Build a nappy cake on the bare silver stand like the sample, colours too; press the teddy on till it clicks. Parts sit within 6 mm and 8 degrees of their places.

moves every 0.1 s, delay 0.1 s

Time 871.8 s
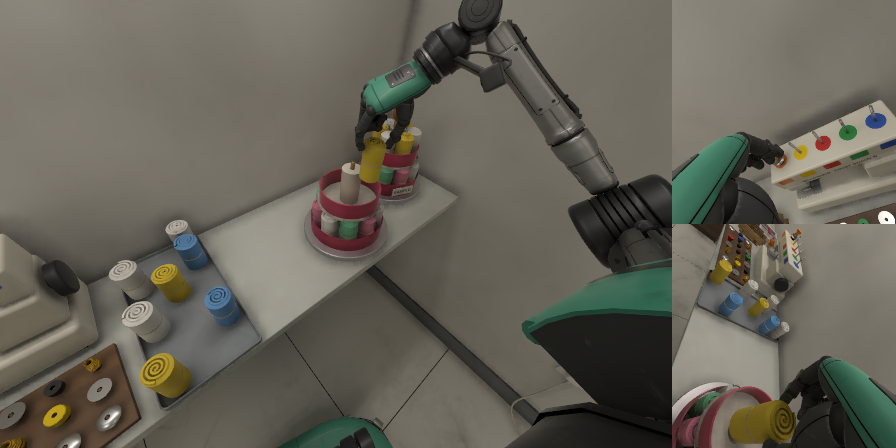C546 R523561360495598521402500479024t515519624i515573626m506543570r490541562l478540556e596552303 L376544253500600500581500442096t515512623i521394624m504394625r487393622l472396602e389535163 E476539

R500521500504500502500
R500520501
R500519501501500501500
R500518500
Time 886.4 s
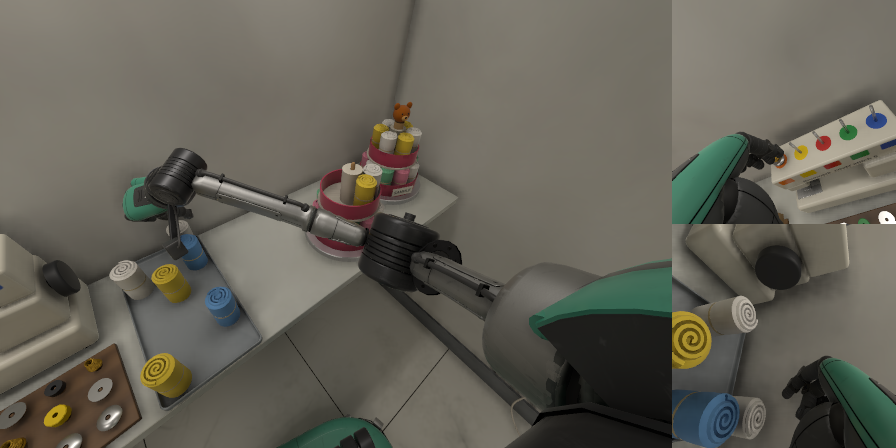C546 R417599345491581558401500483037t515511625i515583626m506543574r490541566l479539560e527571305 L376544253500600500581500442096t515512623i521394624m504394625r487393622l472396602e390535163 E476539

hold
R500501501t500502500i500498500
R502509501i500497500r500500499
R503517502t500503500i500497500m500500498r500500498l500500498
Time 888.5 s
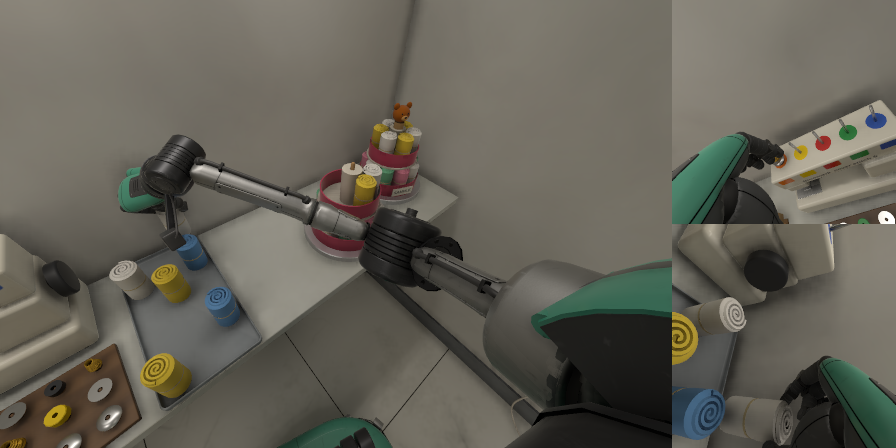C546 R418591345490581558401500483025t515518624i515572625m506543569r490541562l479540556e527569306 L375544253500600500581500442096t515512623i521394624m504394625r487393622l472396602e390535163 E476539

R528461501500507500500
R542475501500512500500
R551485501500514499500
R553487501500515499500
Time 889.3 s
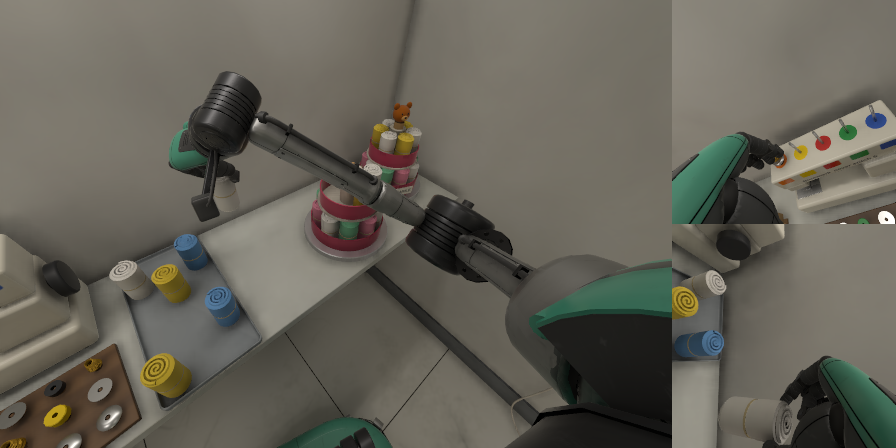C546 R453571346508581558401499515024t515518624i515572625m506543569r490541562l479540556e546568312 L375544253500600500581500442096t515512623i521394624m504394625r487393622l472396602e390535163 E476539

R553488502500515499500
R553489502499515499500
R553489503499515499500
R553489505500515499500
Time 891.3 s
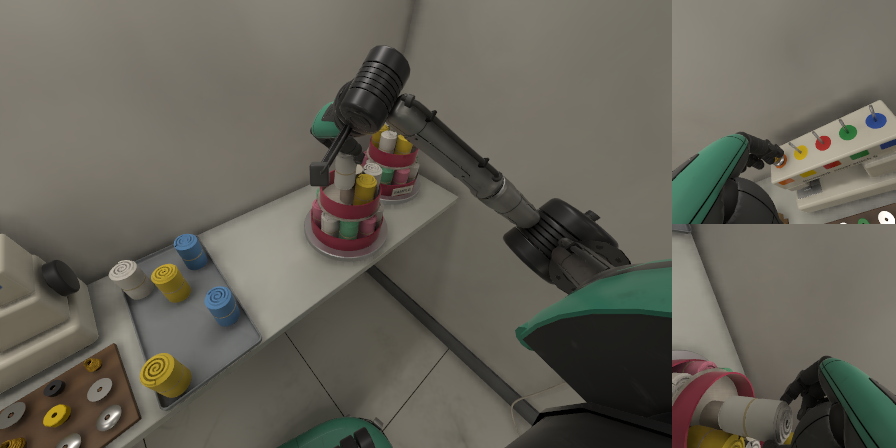C546 R509566358539578548423499564024t515518624i515571625m506543569r490541562l479540556e582565307 L376544253500600500581500442096t515512623i521394624m504394625r487393622l472396602e390535163 E476539

R501519500
R501519500
R501519500
R501519500499500500500
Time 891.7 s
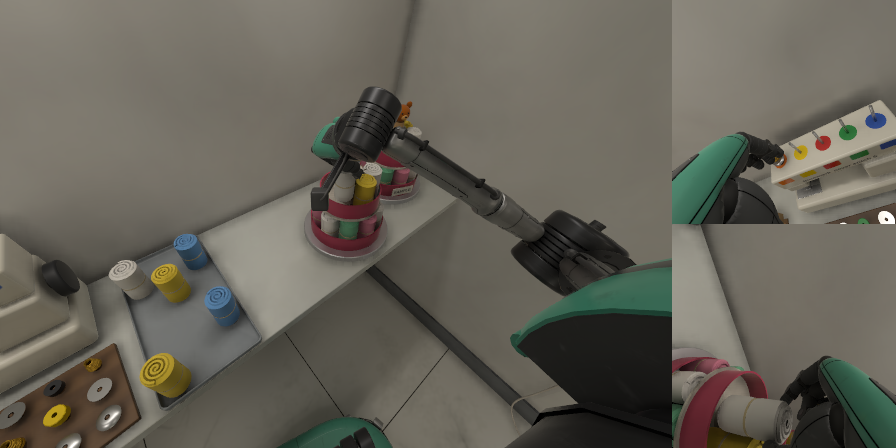C546 R509574358539578549423498564024t515518624i515571625m506543569r490541562l479540556e585567304 L376544253500600500581500442096t515512623i521394624m504394625r487393622l472396602e389535163 E476539

R501519500497500501500
R501517500497500502500
R501513501497500502500
R501507501498500501500
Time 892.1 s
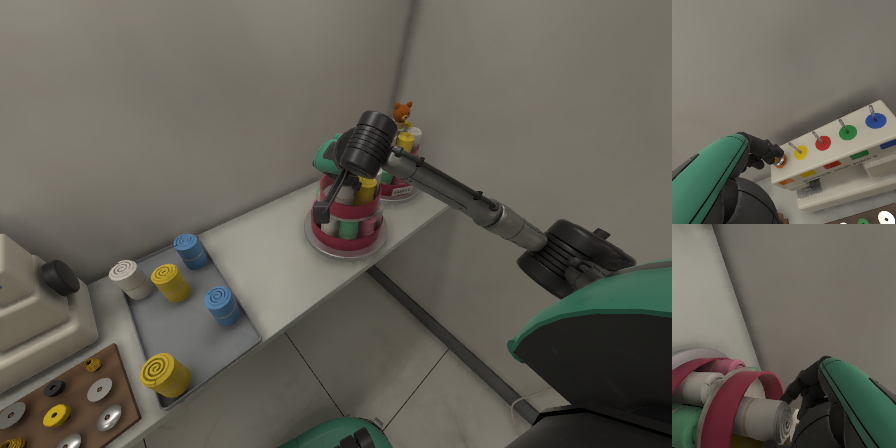C546 R510581358538580547423499564024t515518624i515571625m506543569r490541562l479540556e587569301 L376544253500600500581500442096t515512623i521394624m504394625r487393622l472396602e389535163 E476539

hold
hold
R500500499
Rt500503500i501498500r500500499
R500501500t500501500i500499500
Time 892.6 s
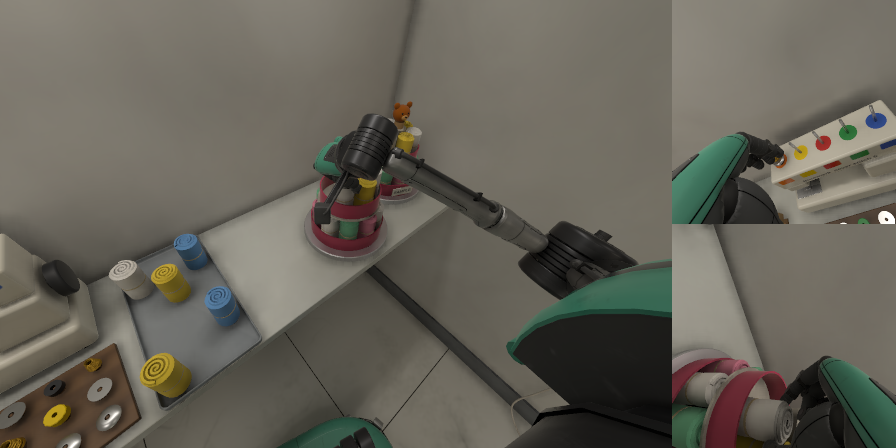C546 R510582358538581546423500564024t515519624i515572625m506543569r490541562l479540556e588569301 L376544253500600500581500442096t515512623i521394624m504394625r487393622l472396602e389535163 E476539

R500502500t500499500i500501500r500500501
Rt500498500i500501500r500500501
R500501500t500497500i500502500
R500498500t500497500i500502500
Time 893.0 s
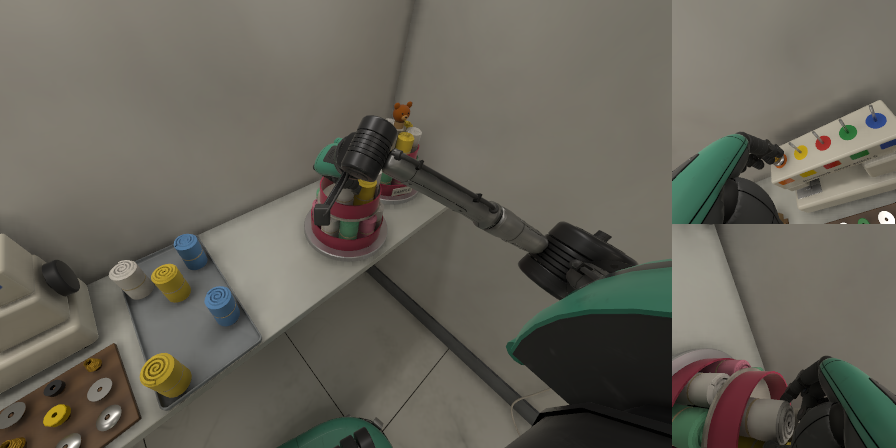C546 R510583358538581546423500564025t514518624i515573626m506543569r490541563l479540556e588570300 L376544253500600500581500442096t515512623i521394624m504394625r487393622l472396602e389535163 E476539

R500494500t501494500i500507500m500500501l500500501e500495503
R499484499t501496500m500500503r500500502l500500502
R496477497499498500500t501500500i500503500l500499502
R481485490496493502500t500498500i500504500m500500503r500500502l500499502
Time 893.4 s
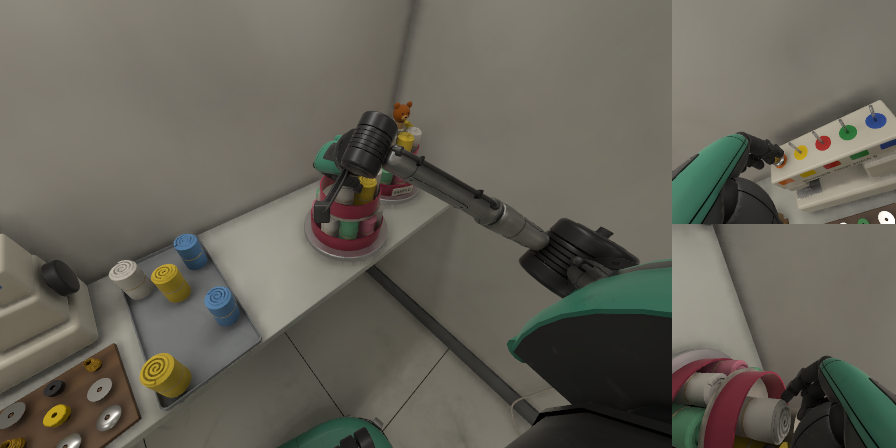C546 R510580358538581546423500564033t515513624i515579626m506543570r490541563l478540557e588568302 L376544253500600500581500442096t515512623i521394624m504394625r487393622l472396602e389535163 E476539

R464499482493488505500m500500502
R454510477492485506500r500499501
R453512476491484505500i500501500m500500501l501500501
R453513476490484505500
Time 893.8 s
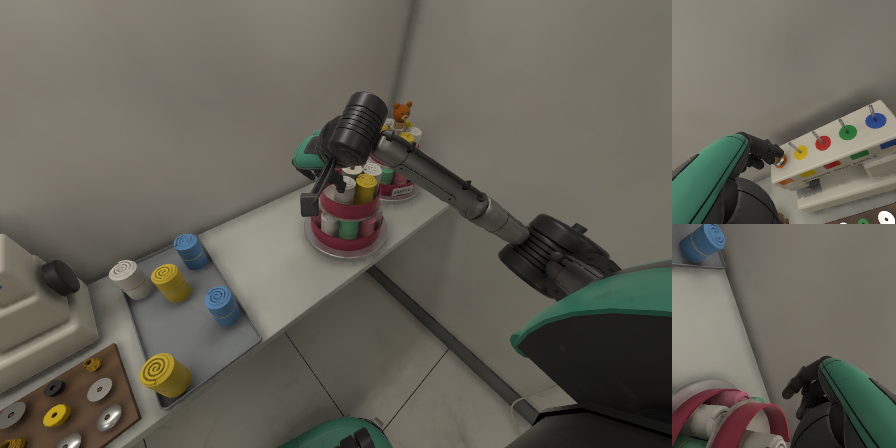C546 R497579352527586544415500553036t515511624i515582626m506543574r490541565l478539559e580570304 L376544253500600500581500442096t515512623i521394624m504394625r487393622l472396602e389535163 E476539

R453513476490484505500
R453513477490484505500
R453513477490484504500
R452513477490484503500
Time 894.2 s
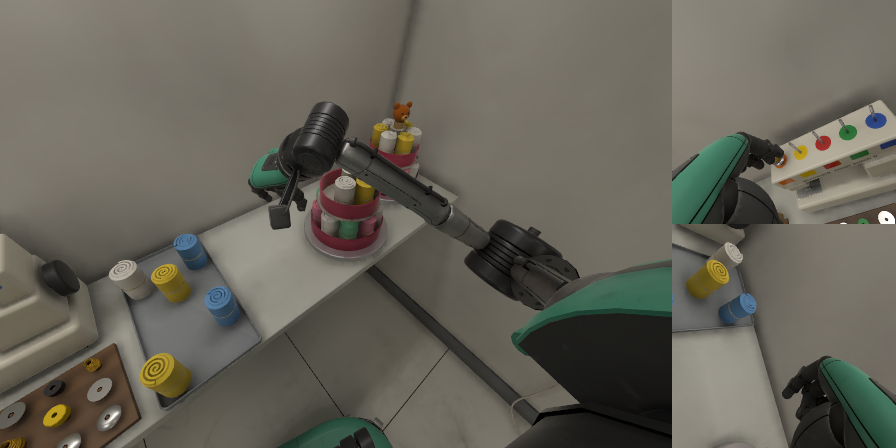C546 R477584342513593536405500532037t515511624i515583626m506543574r490540566l479539560e569575306 L376544253500600500581500442096t515512623i521394624m504394625r487393622l472396602e389535163 E476539

R452513477490484503500
R452513477489484502500
R452512477489484502500
R452513477489484501500
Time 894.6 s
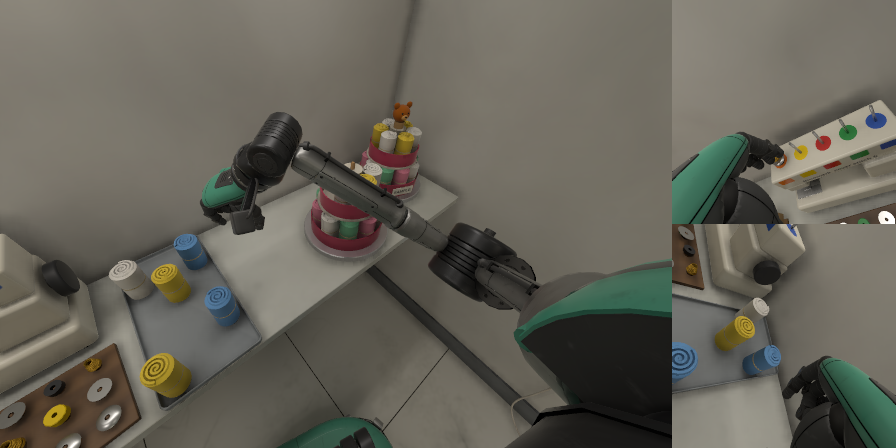C546 R457590332503597523401501510037t515511624i515583626m506543574r490540566l479539560e555577306 L376544253500600500581500442096t515512623i521394624m504394625r487393622l472396602e389535163 E476539

R452513478490484500500
R452513478490484500500
R453512479490485500500
R462510483492488499500
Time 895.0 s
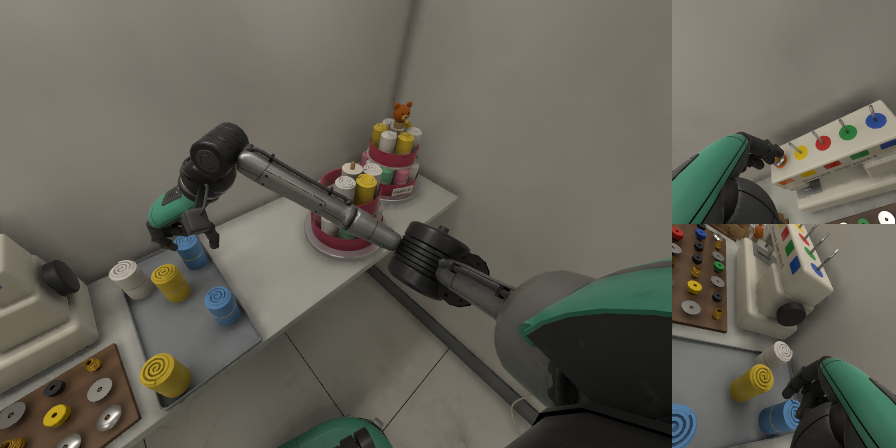C546 R437596322500600509401501487037t515511624i515583626m506543574r490540566l479539560e537576305 L376544253500600500581500442096t515512623i521394624m504394625r487393622l472396602e389535163 E476539

R474506488495492499500
R487503494497496500500
hold
R500500501500500501500
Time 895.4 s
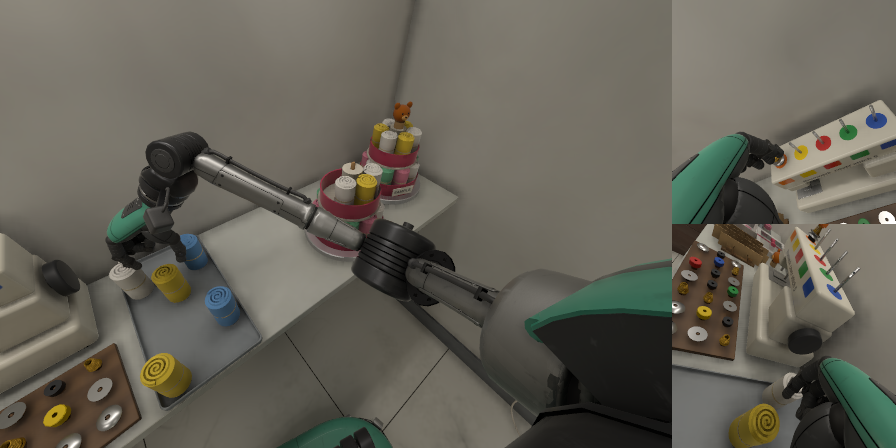C546 R425599316501600500403501474037t515511624i515583626m506543574r490540566l479539560e525573303 L376544253500600500581500442096t515512623i521394624m504394625r487393622l472396602e390535163 E476539

hold
R500502500t500503501i500498500
R500509500t500504500i500497500l500500499
R500517499t500504500m500500498r500501498l500500498
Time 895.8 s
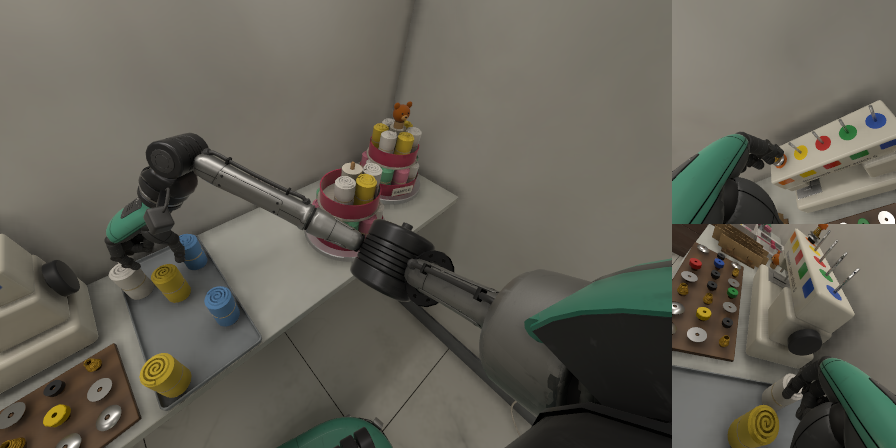C546 R425599316500600500403500474036t515511624i515582626m506543574r490540566l479539560e525573303 L376544253500600500581500442096t515512623i521394624m504394625r487393622l472396602e389535163 E476539

R500520499t500501500m500501500r500500501l500500501
R500517500t500503500i500496500m500500499r500500499l500500499
R500512500t500501500i500497500m500500501r500500501l500500501
R500507500t500504500i500495500
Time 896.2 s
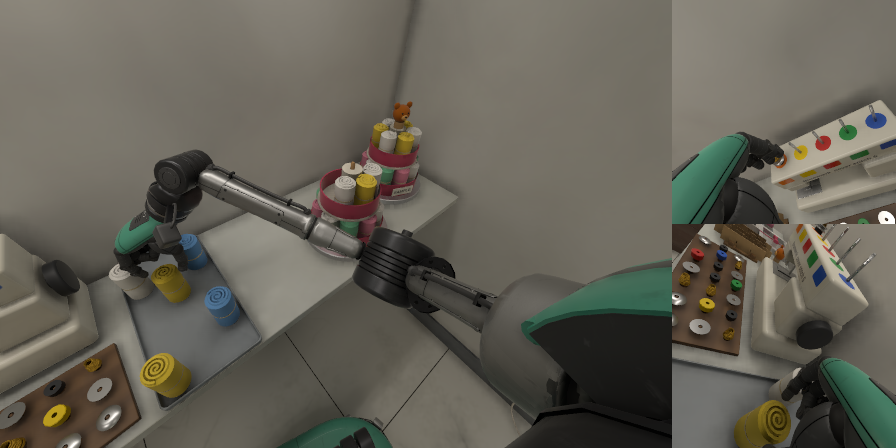C546 R425606316500600500403500474032t515515624i515579626m506544573r490540566l479539559e525576301 L376544253500600500581500442096t515512623i521394624m504394625r487393622l472396602e389535163 E476539

R500503500t500504500i500494500
Rt500504500i500494500
Rt501500500i500499500
Rt501503499i501496499m500500499r500500499l500500499
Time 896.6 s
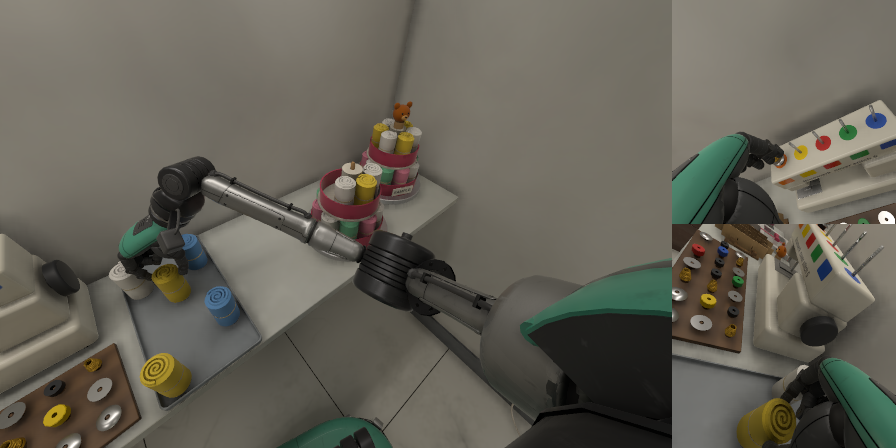C546 R425608316500600500403500474026t515518624i515574626m506543574r490540566l479539559e526576301 L376544253500600500581500442096t515512623i521394624m504394625r487393622l472396602e389535163 E476539

R501498500m500500498r500500498l500500498
R502486501t500504499i501495499m500500497r500500497
R507474504500498500500m500500497l501501498
R521469514500494500500i500496500r500501498
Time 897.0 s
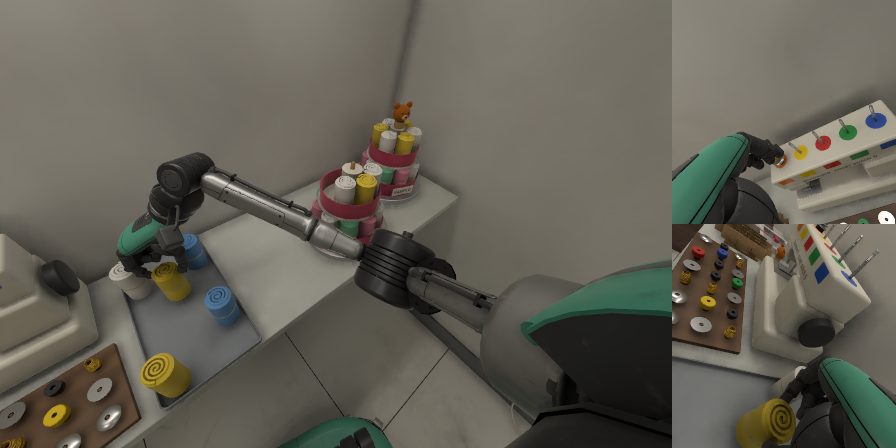C546 R425605316500600500403500474025t515518624i515573625m506543571r490540563l478539558e526576301 L376544253500600500581500442096t515512623i521394624m504394625r487393622l472396602e390535163 E476539

R536473523500490500500t500504500l500501498
R544473529500487500500
R546474530500486500500
R545474530500486500500
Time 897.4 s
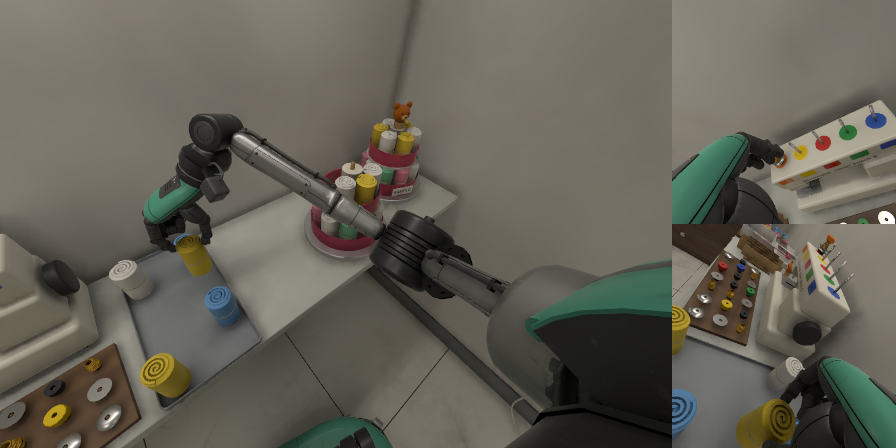C546 R439594325500600500408500461025t515518624i515573626m506543570r490541562l478540556e532572306 L376544253500600500581500442096t515512623i521394624m504394625r487393622l472396602e389535163 E476539

R545474529500487500500
R545474529500487499500
R546474530500487499500
R545475531500486499500
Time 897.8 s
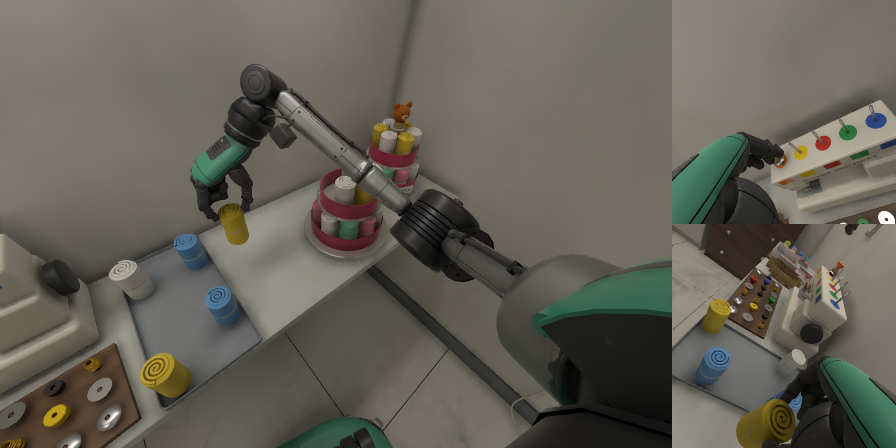C546 R457583337500600500417500445024t515519624i515573626m506543570r490541562l478540556e540567312 L376544253500600500581500442096t515512623i521394624m504394625r487393622l472396602e390535163 E476539

R545475530500486500500e514474512
R545474529500487500500e518468514
R545474529500487499500e520461514
R545475529500487499500e517458512
